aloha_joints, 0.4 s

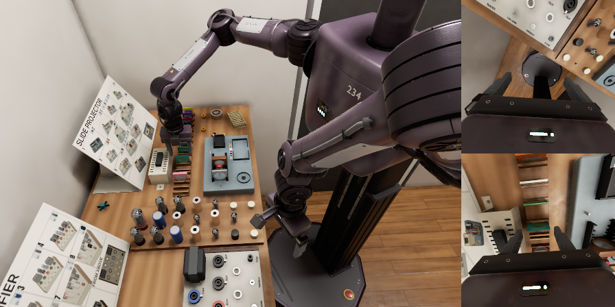R joints 81 67 -106 88 -65 -3 42, 451 -415 84, 0 0 -100, -93 36 0, 66. L joints 136 8 -143 136 -31 8 24, 305 97 197, 0 0 -100, 8 -100 0, 110. Torso joints 836. Base. Camera 540 369 864, -24 -64 -73, -92 40 -4
[2.379, 0.146, -2.491, 2.379, -0.534, 0.142, 0.424, 1.00, 1.408, 1.176, -1.848, 1.536, -1.138, -0.050, 0.728, 0.60, 0.836, 0.000, 0.000, 0.000]

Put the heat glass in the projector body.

[2.378, 0.146, -2.491, 2.377, -0.534, 0.144, 0.423, 1.00, 1.393, 1.168, -1.851, 1.525, -1.120, -0.053, 0.726, 0.60, 0.836, 0.000, 0.000, 0.000]
